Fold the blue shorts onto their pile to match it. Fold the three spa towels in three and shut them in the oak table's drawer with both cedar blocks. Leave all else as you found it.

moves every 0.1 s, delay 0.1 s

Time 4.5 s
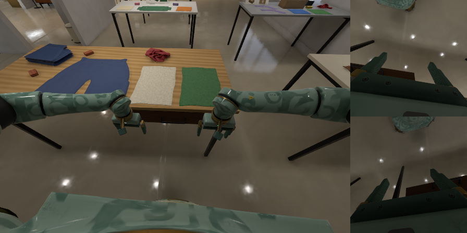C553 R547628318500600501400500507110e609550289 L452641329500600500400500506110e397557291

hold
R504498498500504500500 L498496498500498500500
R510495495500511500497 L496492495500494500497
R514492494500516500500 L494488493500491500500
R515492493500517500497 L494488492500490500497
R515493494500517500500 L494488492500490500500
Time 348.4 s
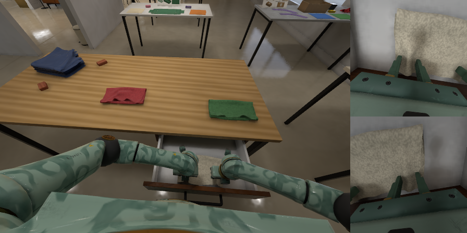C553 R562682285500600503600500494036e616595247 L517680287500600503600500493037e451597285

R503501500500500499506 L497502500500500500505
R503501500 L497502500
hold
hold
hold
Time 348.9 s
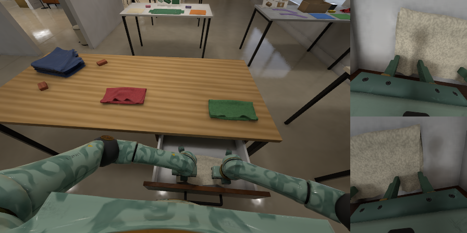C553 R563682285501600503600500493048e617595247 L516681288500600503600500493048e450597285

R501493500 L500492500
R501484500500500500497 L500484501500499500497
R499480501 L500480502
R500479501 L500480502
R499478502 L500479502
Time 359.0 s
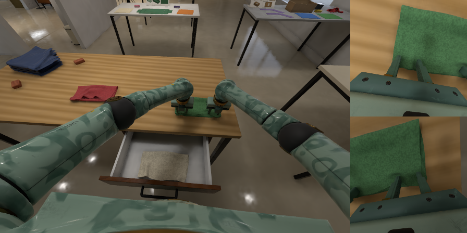C553 R560644363502598519600500490035e590579288 L514644366502597523600501490034e466571302

R498504500500500500493 L501503500500500500494
R498503500 L502503499
R498503500500500500494 L501503499500500500493
L501504499
R498503500500500500493 L500504500499500500494
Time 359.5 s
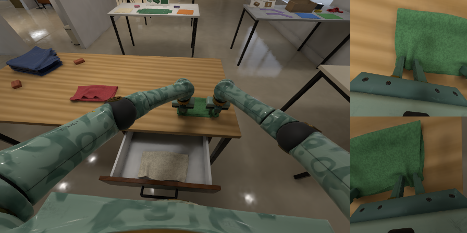C553 R559644363502598519600500490024e589579288 L515644366502597523600500490023e467571302

R498503500 L501503500
R498504500499500500494 L501503500500500500493
hold
R498503500500500500495 L500504499500500500495
R498503500
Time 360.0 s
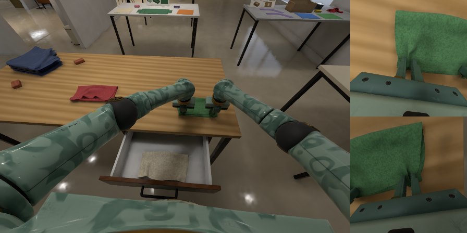C553 R558644363502598519600500490009e589579289 L516644366503597523600499490009e468570302

R499504500 L500503499499500501495
L501503500499500501495
R499503500
hold
hold
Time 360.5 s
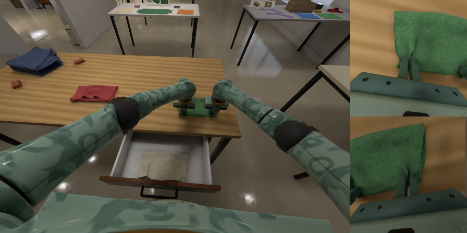C553 R557644363502598519600500490008e588579289 L516644366502597522600500490007e470570301

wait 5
R499499498 L500499498500499500500
R499495497500499500500 L499495497
R499492497 L498491497500499500500
R499489496500499500495 L499489496
R499488496 L499488496499499500500
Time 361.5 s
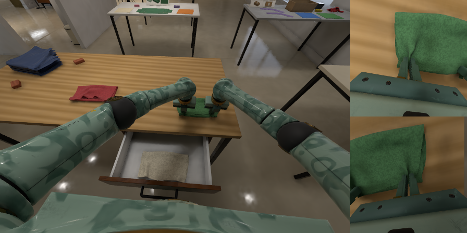C553 R557641362502598519600500491006e591578288 L516641364501597522600500491006e465570302

R500488497501499500500 L499489497499499500500
R499489497 L498489497
R499489496500499500500 L498489496499499500500
R499489496 L499489496499498500500
R499490497500499500500 L499490497
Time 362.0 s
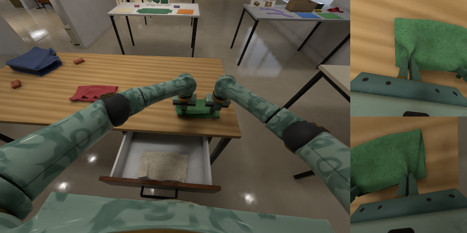C553 R556635360501598520600501493004e594577287 L516635362502598521600500493006e462568304

R499494498
hold
L500499499
hold
hold
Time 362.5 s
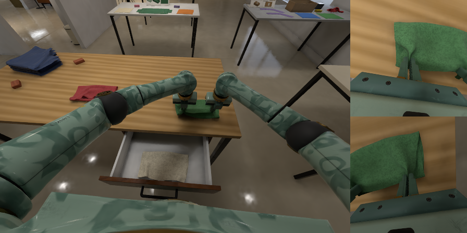C553 R556633360501598520600501494004e594576287 L516633362501598521600500494006e461568304

hold
R500504500 L499504500
R500509500 L499509500
R499511500 L499511500
R500511500501500499500 L499510500
R500511500 L499510499
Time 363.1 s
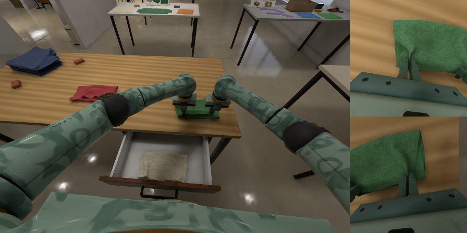C553 R556638360501598521600500494004e593578287 L515637362501598521600500494006e462569303

R499511500 L499511499
R499511500 L499511500
R499510500 L499510500
R500506500
L499502499
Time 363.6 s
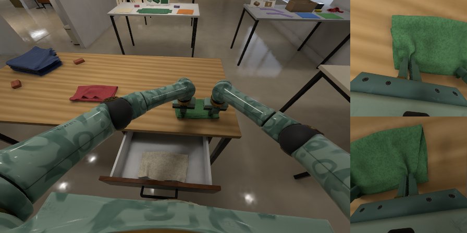C553 R555643360501598521600500494004e591580286 L515642362501598521600500494006e464571302

hold
hold
R500500500500500499510
R501500500500500499509
R502499499500500500508
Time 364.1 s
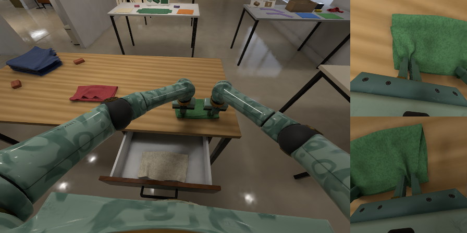C553 R556643360502598521600499494013e591580287 L515643362501598521600500494006e464571302

R503499499
R502500499500500500509
R502500500
R502500500500500500509
R502500500
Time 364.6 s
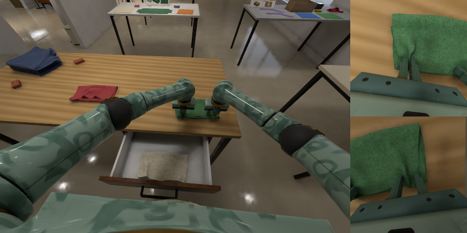C553 R557643360502598521600499493040e592580286 L515643362501598521600500494006e464571302

R502500499500500500509
R502500499
R502500500500500500509
R502501500
R502500500
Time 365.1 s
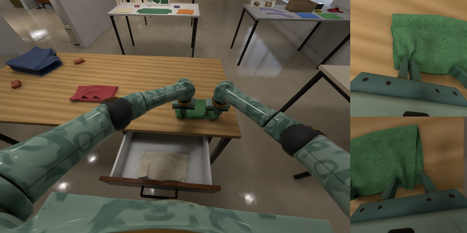C553 R558643360502598521600500494058e592580286 L515643362501598521600500494006e464571302

R502500499
hold
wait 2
R500501500
R500502500
R500503500
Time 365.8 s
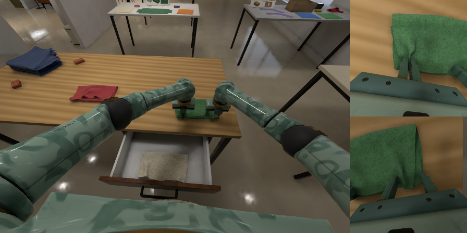C553 R558644360502598521600500494058e592580286 L515643362501598521600500494006e464571302

R500503500
R500503499
hold
R500504500
hold
hold
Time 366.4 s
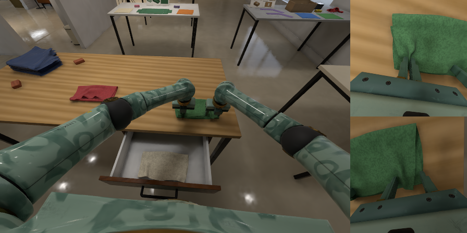C553 R558644360501598521600500494058e592580286 L515643362501598521600500494006e464571302

hold
R500504499500500499493
R499504500
R499504500500500499494
R498504500
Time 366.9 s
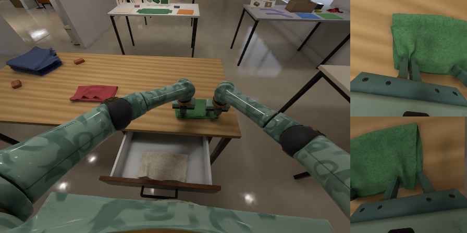C553 R558644360501598521600500494045e592580286 L515643362501598521600500494006e464571302

R498504499499500499493
R497504499
R497504499500500499494
R497504500
R498504499500500500494
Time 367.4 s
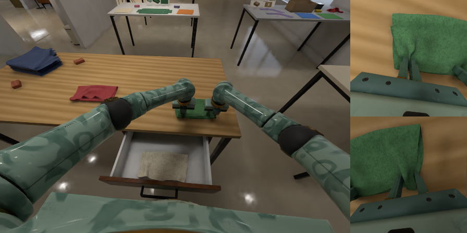C553 R557644360502598521600500494032e591580286 L515643362501598521600500494006e464571302

R497504499
R497504499499500499493
R496504499
R498505499500500500490
R499504499500500500490
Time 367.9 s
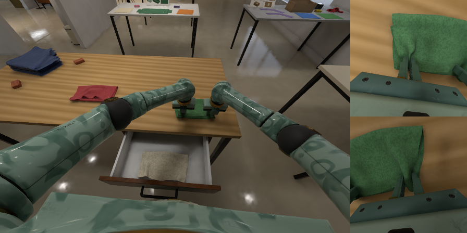C553 R555644360501598521600500494014e590580287 L515643362501598521600500494006e464571302

R500504499499500500493
R500505499499500499493
R500505499500500499494
R500504499500500500494
R500504499499500500494
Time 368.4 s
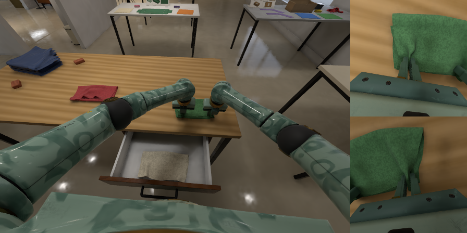C553 R555644360501598522600500493011e590580287 L515643362501598521600500494006e464571302

hold
R500505499
hold
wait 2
R499499498 L500495499
R499494496 L499491498
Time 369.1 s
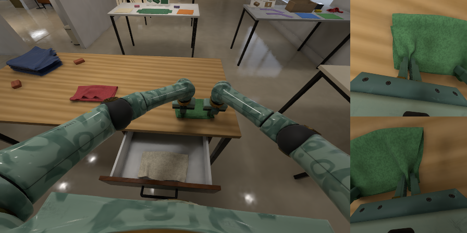C553 R555644361501598521600500493011e590580287 L515643362501598521600500494006e464571302

R498491495500499500500 L499489497
R498488495 L499488496
R498487496 L499488496
R499487496 L499488497
R499487496499499500500 L499488497
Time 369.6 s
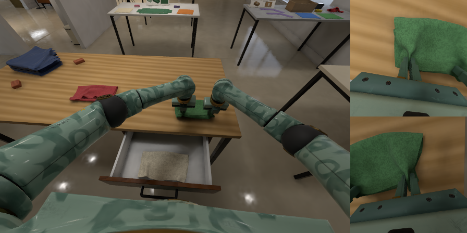C553 R554638358501598521600500494010e594579286 L515636360501598521600500494006e458570304

R498487496 L499489497
R498487496 L499489496
R499488496 L498489497
R499492498 L499493498
hold
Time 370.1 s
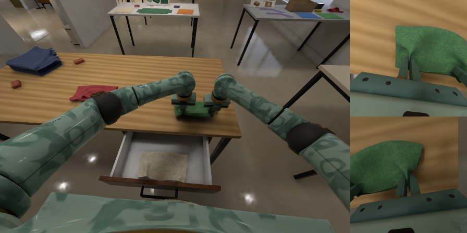C553 R553632356501598521600500495009e595577286 L514631359501598521600500494006e456568305

hold
hold
hold
hold
R497494493 L497494493499499499500
R495488487499500499500 L494489487e484495504
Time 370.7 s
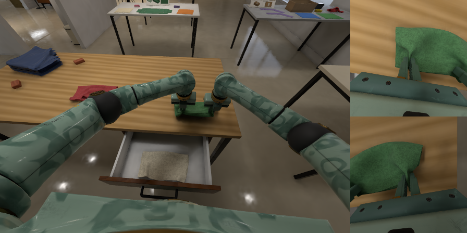C553 R553631355501598521600500495009e596577286 L514630358502598520600500495006e454568305

R494486484 L492487484499500500500
R493486484499500500500 L493487484
R494486484498500500500 L493488483498500500500
R494486484 L493487484
R492487484498500500500 L492488484498499501500
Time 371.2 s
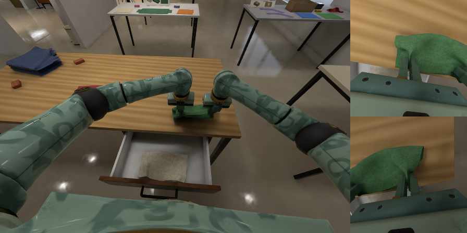C553 R550624347501598519600500495009e600575285 L510623349502598519600499495006e445566306

R491489484 L490489483
R489491484 L489491483498500500500
R487493483498500500500 L487494483
R485494482 L485495482498500500500
R484496482 L484496482
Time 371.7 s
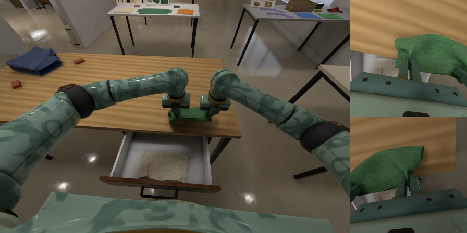C553 R543619338501599517600500494009e601573286 L504619340502599517600499495006e436564306

R484496483 L484497483
R485496483499500500500 L484497482498500500500
R485496482498500500500 L483496482
R484497482 L483496483
R484498483 L484497483499500501500
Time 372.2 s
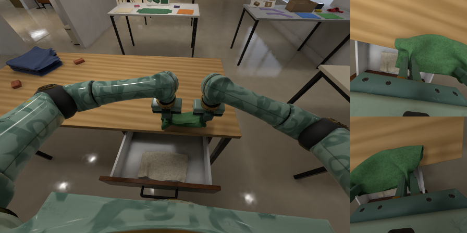C553 R536618330501599515600500494009e599573287 L497618332502599515600499495006e427563305

R484499483499499500500 L484499484498500501500
R484500485498500500500 L484501485
R484502486 L484503486498500500500
R483504487498500500500 L483504487
R484505488 L483505487498500500500
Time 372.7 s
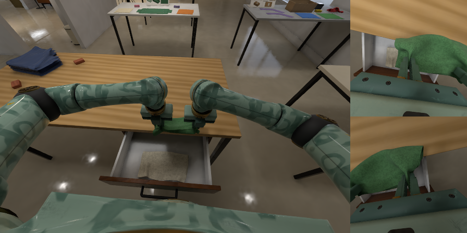C553 R526618321501599513600500494009e594573290 L487618323502599513600499495006e416562301

R484505488499499500500 L484505488
R484505487499500500500 L484505488498500501500
R484505487498500500500e487507502 L483506488
R484506488 L483506488
R485507489499500500500 L485507489498500500500
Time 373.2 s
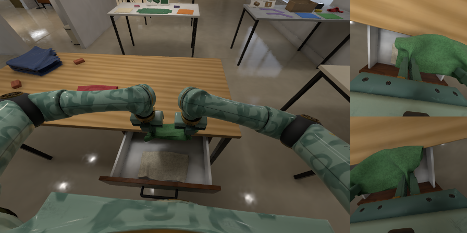C553 R518621314501599510600500495009e587575291 L478621317501599510600500495006e407563296

R486509490499500500500 L487509490
R489513492 L489513492
R492516495499500500500 L491516495499499500500
R494518497499500500500 L494518497
R495520498 L495520498499500500500
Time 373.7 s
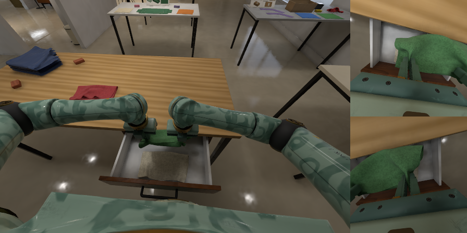C553 R512628311501600508600499495009e582579290 L473628313501600508600499495006e403566292

R495520498499499500500 L495521498
R496519498 L495519498
R498512498500500500500 L497512499500500500500
hold
hold
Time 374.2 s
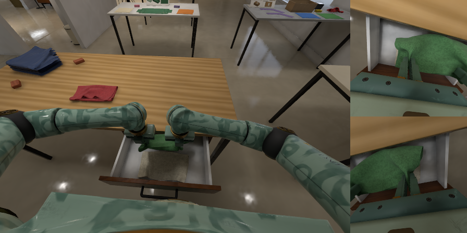C553 R510636310501600507600499495009e580584287 L471637313501600507600499495006e402571289

hold
R500500500 L500499499
hold
hold
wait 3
R500507496 L500507497
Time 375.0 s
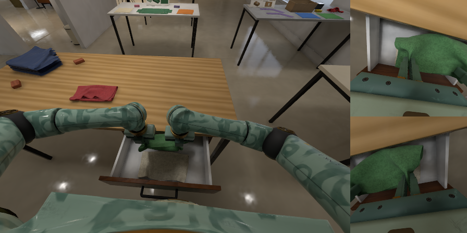C553 R510636311501600507600499495009e580584287 L471636312501600507600499495006e402571289

R499514493 L500514493
R499517491 L499517491
R499517492 L499517491
R500517492 L499517491
R500517491500500501500e500512489 L499517492500500501500
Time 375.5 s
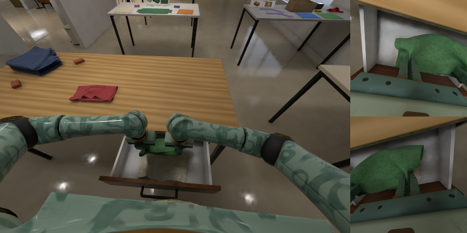C553 R510645307501600507600499495009e579589283 L471645308501600507600499495006e402575286

R500517491 L499517492
R499516491 L500515491
R499514492 L500514491
R499513492 L499513492
R500512492 L499512491
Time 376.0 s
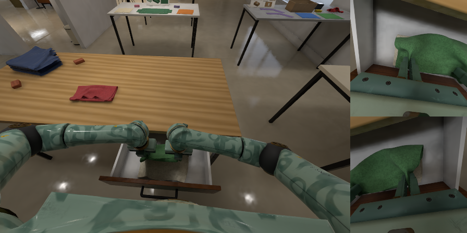C553 R510654302500600507600500495009e579594278 L471654304500600507600500495006e403580284

R500511491 L499511491
R500511491 L500511491
R500511491 L500511492
R500511492 L500511492
R500510492 L499511492
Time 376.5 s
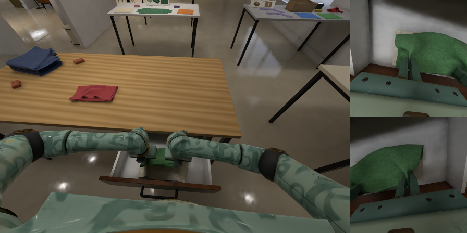C553 R510659298500600507600500495009e579596276 L471659300500600507600500495006e404582282

R499510492 L499510492
R499510493499500500500 L499510493
R500510494 L500510493499500500500
R500510493 L500510493
R500510493 L499510493
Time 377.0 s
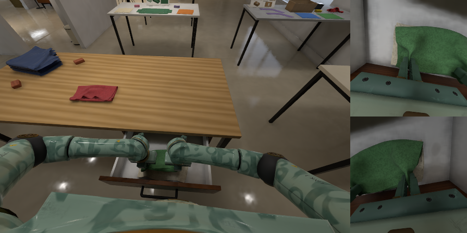C553 R509666294500600506600500494009e578599273 L470666296500600506600500494006e404586279

R499510494 L499510494
R499510494499500500500 L500509494
R500509494 L500509494499500500500
R500508495 L499509495
R500508496 L499508496
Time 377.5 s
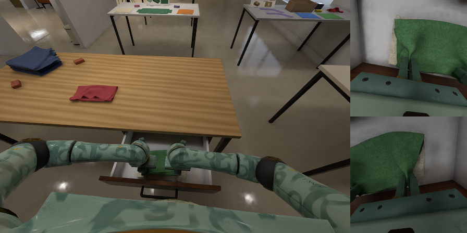C553 R509671291500600505600500494009e577601270 L470671293500600505600500494006e405588277

R500507497 L500507497
R500507497 L500507497
R500507497 L500507497
R500506498 L500506498
R500504499 L500503499
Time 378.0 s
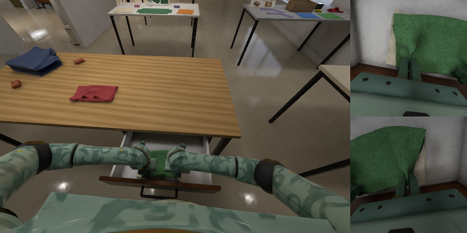C553 R509675290500600505600500494009e577602269 L470675292500600505600500494006e406590276

R500501499
hold
hold
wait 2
R500502499 L499502500
R500504499 L499504499500499500500
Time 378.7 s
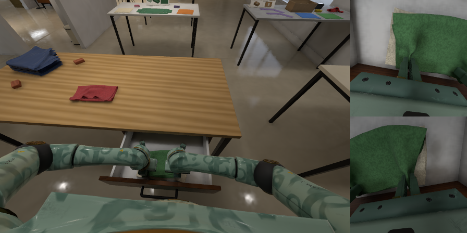C553 R509675290500600505600500494009e577602269 L470675292500600505600500494006e406590276

R500505499500499500500 L500505499
R501504499 L500505500
R501503499 L500503500501500499500
hold
L500500499500500500500
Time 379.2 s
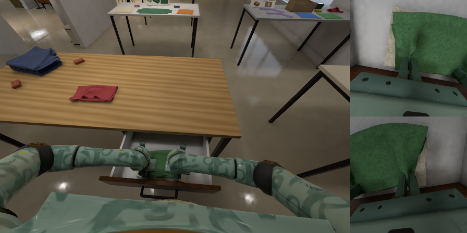C553 R509677289500600505600500495009e576603268 L470678292501600506600500495006e406591275

hold
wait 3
L500500500
L500501500
hold
hold
